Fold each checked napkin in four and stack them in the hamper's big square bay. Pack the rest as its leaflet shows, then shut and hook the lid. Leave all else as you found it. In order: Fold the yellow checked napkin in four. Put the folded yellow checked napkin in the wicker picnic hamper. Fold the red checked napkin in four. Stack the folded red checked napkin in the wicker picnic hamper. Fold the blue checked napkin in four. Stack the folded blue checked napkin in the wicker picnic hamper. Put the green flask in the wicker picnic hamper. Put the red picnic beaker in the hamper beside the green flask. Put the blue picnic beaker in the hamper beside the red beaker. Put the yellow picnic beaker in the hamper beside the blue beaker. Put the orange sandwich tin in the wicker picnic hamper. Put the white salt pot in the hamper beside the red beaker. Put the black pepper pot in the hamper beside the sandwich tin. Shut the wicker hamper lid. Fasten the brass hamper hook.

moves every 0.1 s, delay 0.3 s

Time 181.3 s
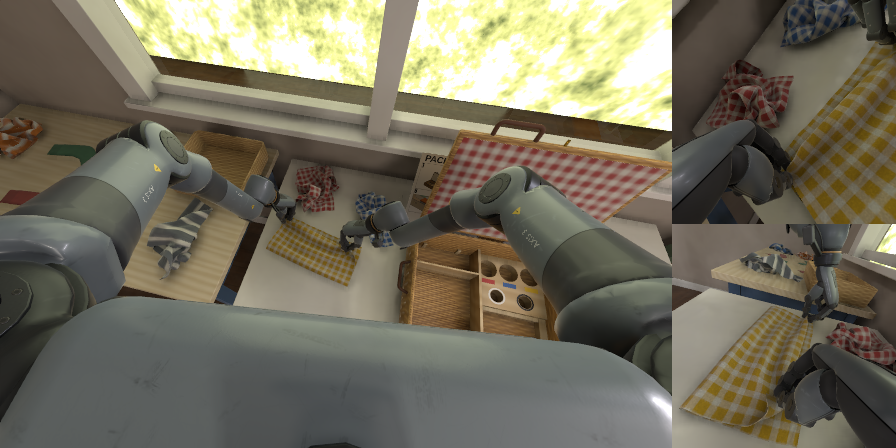C563 R512704329492594466412510547000t518550619i524557624m506553623r486542557e569582302 L453704361479594473441466427000t516456621i524442625m506450621r486458557e429574316 E506563

R501500503r500501503e501503498 L501499503t500505500
R501500503t500499500e502504497 L501499504
R503499505t500498500i500502500m500501500r500500501e500503498 L502499505t500501500i500498500m500498500r500500501e500504498
R503498510t500496500i500505500m500504500e497503498 L501497509t500504500i500496500m500496500e496507496
R504497515e496504498 L498496511e498506497
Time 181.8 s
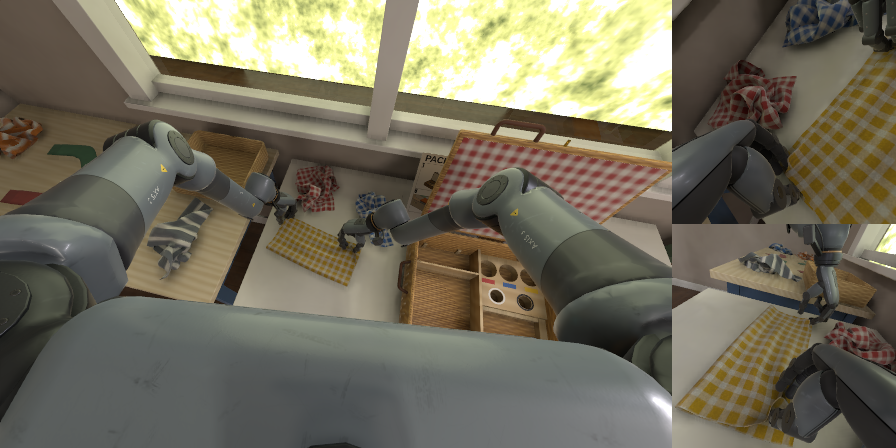C563 R512704331492594465412510547023t517527623i525566625m506567625r487540566e568583302 L453704363479594473441466427023t517473623i525433625m506434625r487460566e431574317 E506563

R506495516e498504498 L498493512e500502499
R507494514500501500500t500498500i500502500m500502500e502501499 L498491511t500502500i500498500m500498500e498498500
R507491507503504499500t500493500i501507500m500507500e516492501 L497488506503500498500t500507500i501493500m500493500e486493499
R506487500507506498500t500487500i501512500m500512500 L497486500505500495500t500513500i501488500m500488500
R504482496509507498500t500486500i501513500m500513500 L495482498506500494500t500514500i501487500m500486500
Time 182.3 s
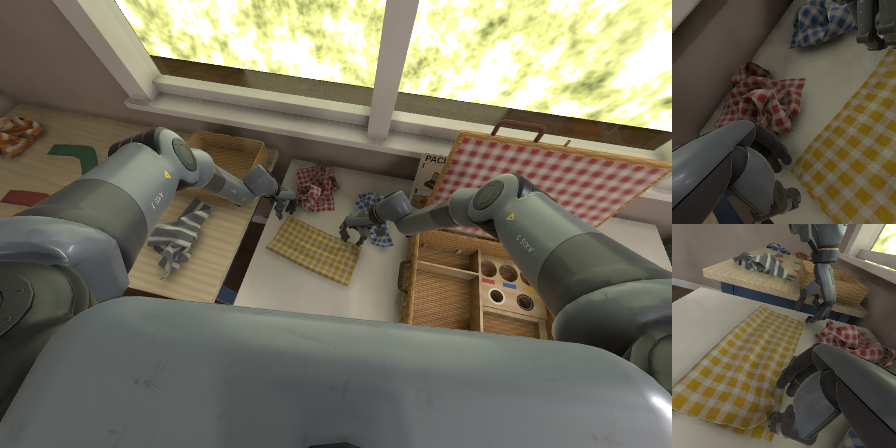C563 R515703338492594466412510547031t517523623i526571625m506571625r487540567e568585300 L453702368478594473441466427031t517477623i526429625m506430625r487460567e432576316 E506563

R502478492508508498500m500509500 L494480497507500495500i501491500
R502473490508508498500 L493477495507500495500
R502469489509507498500 L493474493506500494500
R502466484509507498500 L491472490506500494500
R501466482507507498500 L491472489506500495500
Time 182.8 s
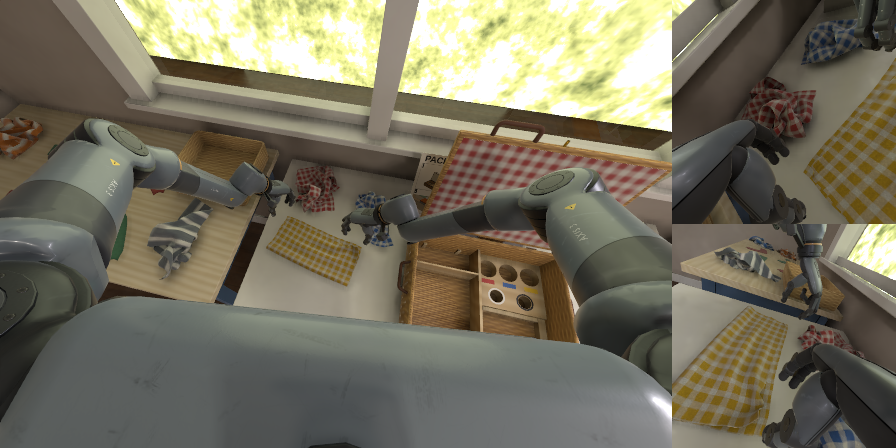C563 R517693338492597479420506559060t516509623i527585625m506585625r487540567e584579299 L451693369486598483439478424060t517491623i527415625m506414625r487460567e418571313 E506563

R500478487504504499500 L494482492504500497500
R499493495 L498494497
R499501500500500500500
hold
hold
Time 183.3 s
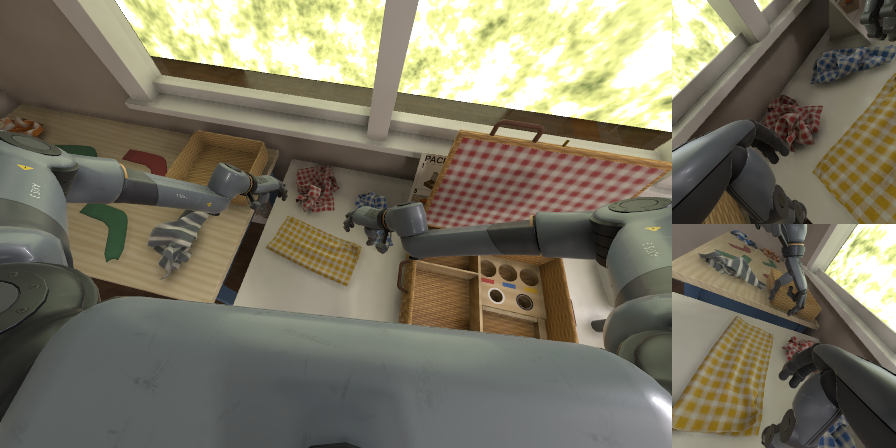C563 R518678332493600493426500568062t516508623i527586625m506586625r487540567e603578287 L447680365494600493438491422062t517492623i527414625m506414625r487460567e398565303 E506563

hold
hold
R500500498 L500499498
R500500498
L500500500
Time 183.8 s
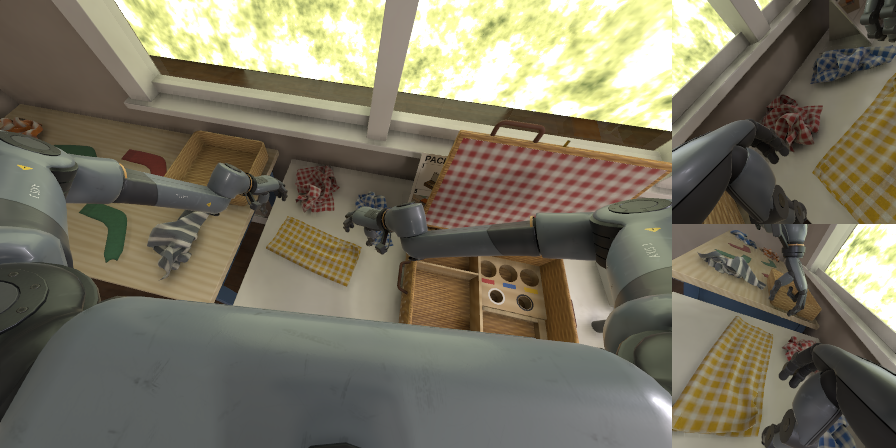C563 R517678332493600493426500568062t516508623i527586625m506586625r487540567e603578286 L447681365494600492438490422062t517492623i527414625m506414625r487460567e398565302 E506563

hold
hold
R503489498497505504500t500502500i500498500m500498500 L497506484501498499500t500496500i500502500m500502500
R506479496495509508500t501506500r500500499 L495512471502496499500t500490500i499508500m500508500
R507476495494510509500t500502500r500501500 L493514466502495499500t500487500i499512500m500512500
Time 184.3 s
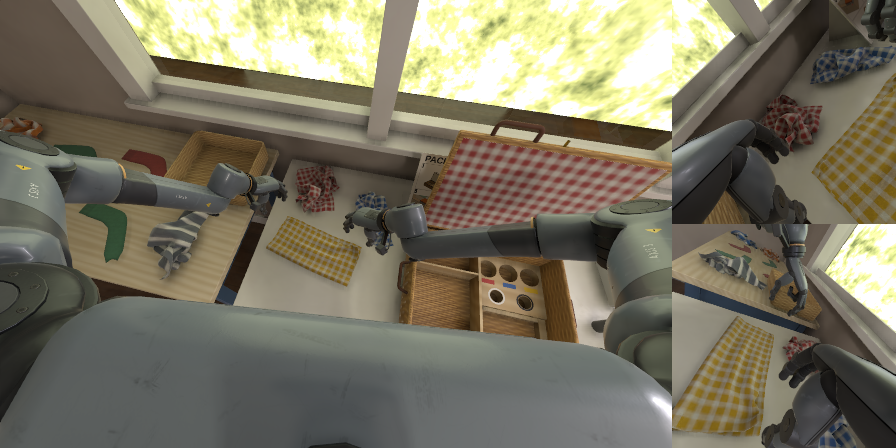C563 R517678331493600493426500568062t516508623i527586625m506586625r487540567e603578286 L447681364494600492438490422062t517492623i527414625m506414625r487460567e398565302 E506563

R507477495494510508500r500501500 L494513468502495499500t500489500i499512500m500512500
R507479497494510508500r500500501 L494513471503495498500t500496500i500502500m500502500
R506481498494510509500 L495514475503495498500t500502500i500502500m500501500
R505481498494510509500 L496514478502495499500t500502500i500501500m500501500
R505482498494510509500 L497513481502496499500t501494499i500506499m500506499r500500499
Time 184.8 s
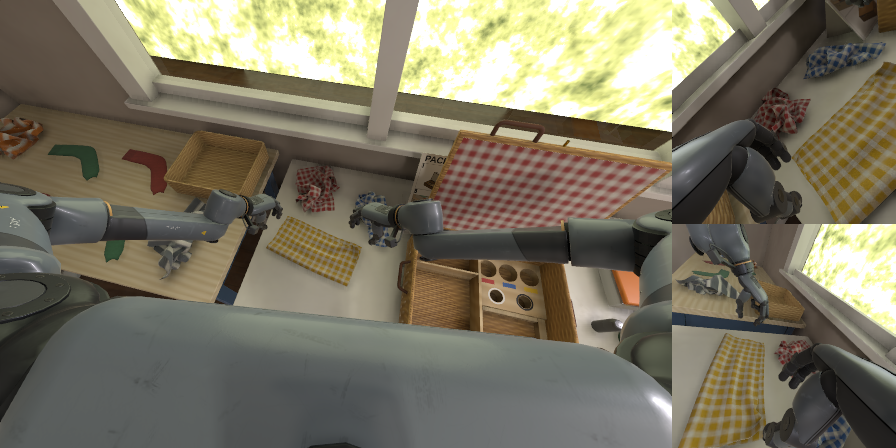C563 R520667329478597486439498579057t517511623i527584625m506584625r487541567e610574281 L445687350496600495444494417037t517480623i526427625m506426625r487460567e390573290 E506563

R504484498494510509500 L497513485502495498500t500498500i500502500m500502500r500499500
R503486498494511508500 L498514489502495498500t500496500i500502500m500502500r500499500
R502486499495510509500 L499513492t500491499i500504500m500504499r500500498
R502487500496510510500 L499513494t500500501i500499500m500500501r500501500
R501488500497510510500 L500513497t500502500m500499500
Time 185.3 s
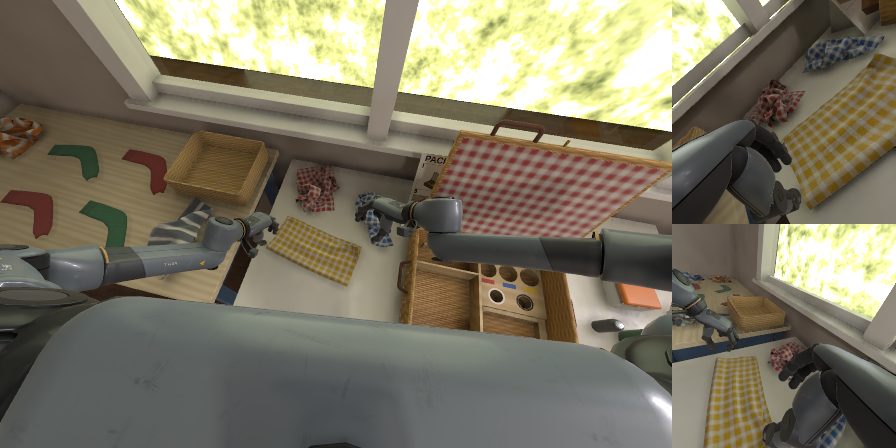C563 R522657328459589481456499590057t517510623i527584625m506584625r487540567e616571272 L443695339500600499452499412032t517478623i526429625m506429624r487459566e387584273 E506563

R501489499498509509500 L500513497
R501490499498509509500 L500513496t500502500
R501491499497510510500 L499512497
R501492499497510510500 L500512498
R501493499498509509500 L500511500
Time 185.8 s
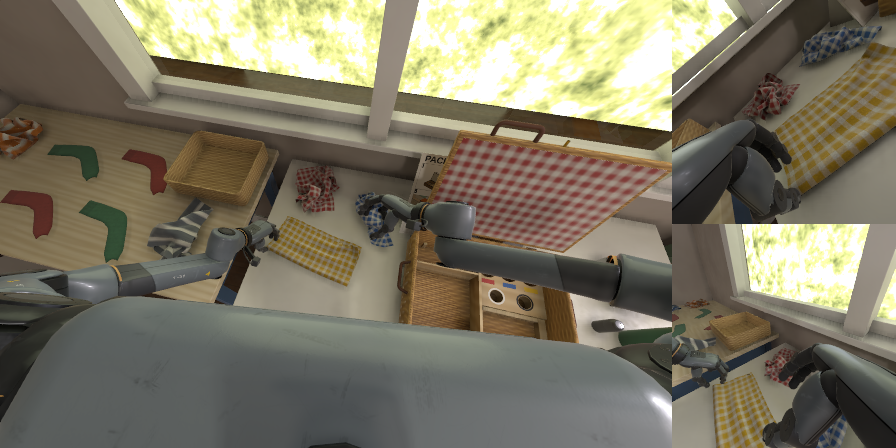C563 R522650328441579485473499596057t517510623i527584625m506584625r487540567e620575261 L442702336500600499453500412032t517477623i526428625m506429624r487460566e389592266 E506563

R501496499499505505500 L500507500
hold
L500500500
hold
hold
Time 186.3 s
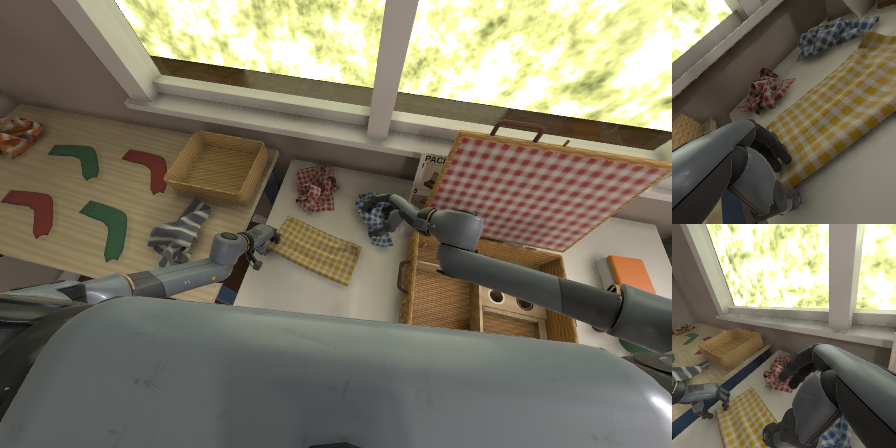C563 R522646328429570491488500599057t517510623i527584625m506584625r487540567e620582250 L442707336500600500453500412032t517478623i526428625m506429624r487460566e393597264 E506563

hold
R500500501 L500500501
R500500502
hold
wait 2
L501500501t500499500
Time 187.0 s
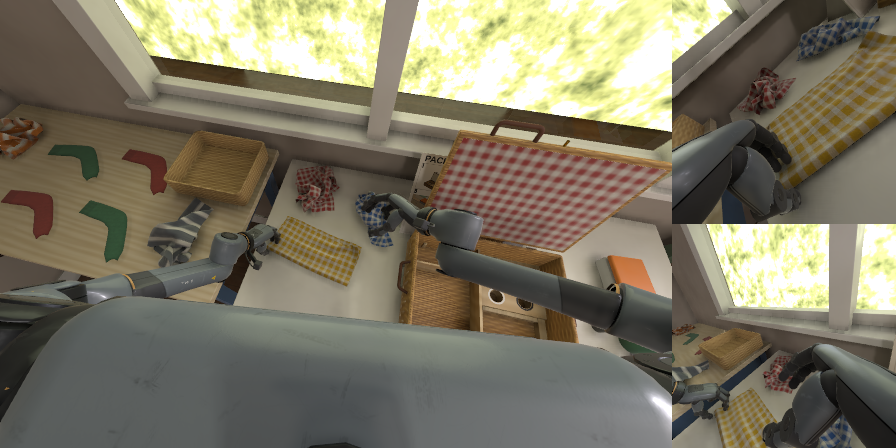C563 R522646328429570491487500599057t517510623i527584625m506584625r487540567e620582250 L442707336500600500453500412032t517478623i526428625m506429624r487460566e393597264 E506563

L502500503t500494499i500503499m500502499r500499499
L502500503t500498500i500502500m500502500r500500501
L501500503t500496500i500504500m500504500r500500501
L501500503
L502500502t500497500i500504500m500504500
L502500502t500497500i500504500m500504500
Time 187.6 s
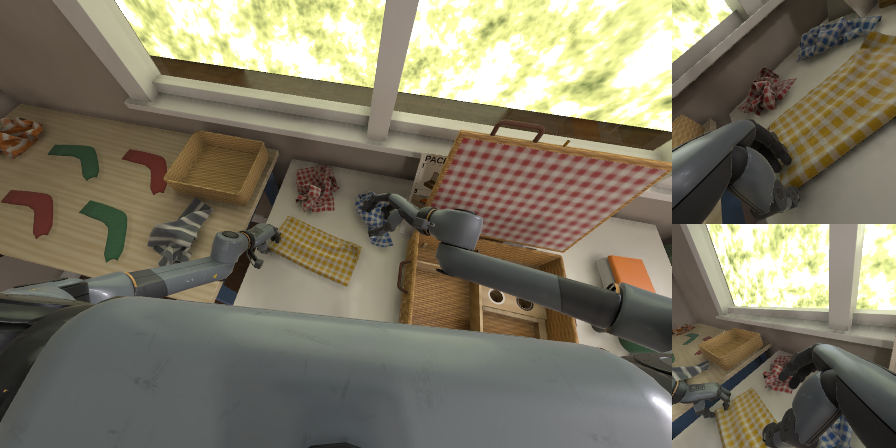C563 R522646328429570491487500599057t517510623i527584625m506584625r487540567e620582250 L443707337500600500453500412027t517474623i526430624m506430624r487460566e394598264 E506563

L501500503t500494500i500504500m500504500
L501500503t500497500i500504500m500504500
L501500502t500496500i500504500m500504500
L502500502t500496500i500504500m500504500
L502500502i500504500m500504500
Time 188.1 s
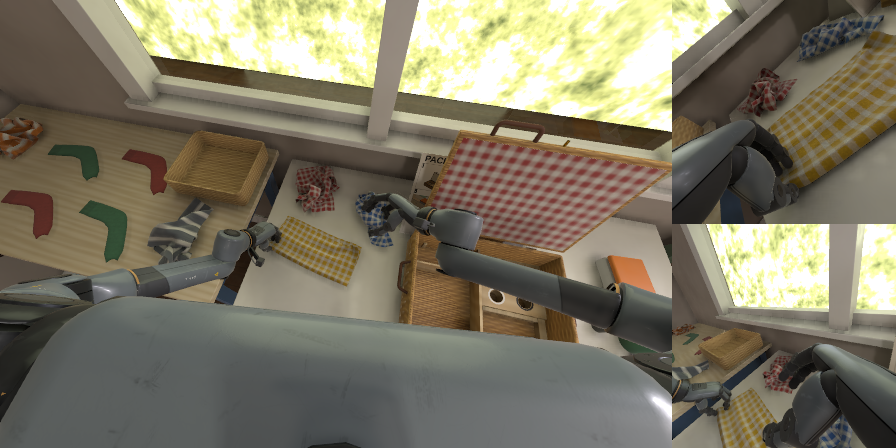C563 R522646328429570491487500599057t517510623i527584625m506584625r487540567e620582250 L443707339500600500453500412018t517470623i525436624m506436624r487460567e394598266 E506563

L501500502t500496500i500505500m500504500
Lt500496500i500505500m500504500
Lt500496500i500505500m500504500
Lt500495500i499505500m500504500
Lt500494500i499506500m500505501
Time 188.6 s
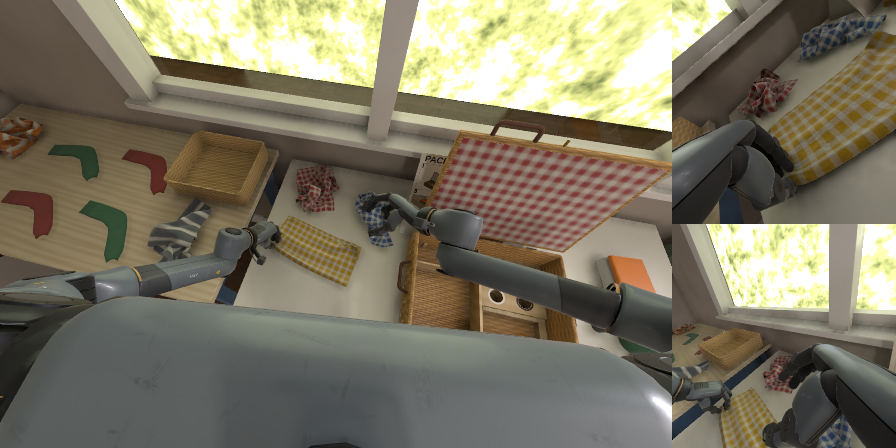C563 R522646328429570491487500599057t517510623i527584625m506584625r487540567e620582250 L444707340500600500453500412007t517465624i525442625m506442624r487460567e395598267 E506563

Lt500493499i499507499m500505500
Lt501493499i499507498m500506500
Lt501491497m500503498r500500499
Lt503483495i499509497m500506497r500500497
Lt504476491i499512495m500509494
